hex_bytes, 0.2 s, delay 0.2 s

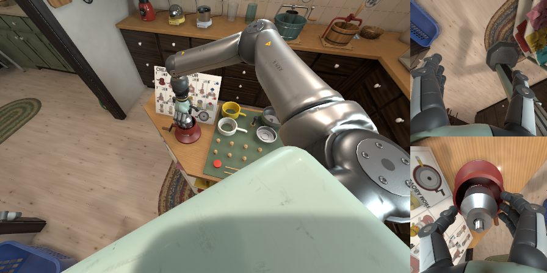R -107 595 501, -1 100 0, -42 0 -91, 80, tips 0 -49 145, 23 48 146, 0 48 147, -23 48 147. L -525 375 -22, 0 100 0, 88 0 48, 126, tips 0 76 145, 23 -74 147, 0 -74 147, -23 -74 147. Base. Head -29 57. Camera 739, 0 84 54, 100 0 0

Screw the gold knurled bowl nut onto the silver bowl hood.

8057FE6C980E81C7FE5DC800800800800800800800800800800800800800800800800800800000800800800800800800800800800800800800800800800800800
